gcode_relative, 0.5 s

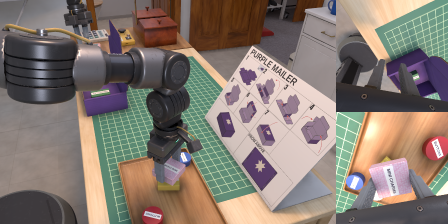R 517 -570 78, 0 -1 -100, -90 -44 0, 63. L 535 193 163, 0 -22 -98, 65 -74 17, 29. Base. Camera 259 -1010 624, 41 70 -58, 86 -50 0

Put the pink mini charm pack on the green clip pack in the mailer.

T1 G91 G1 X-19.3 Y143.8 Z11.1 A0.0 B-0.4 C-13.9 S53.0
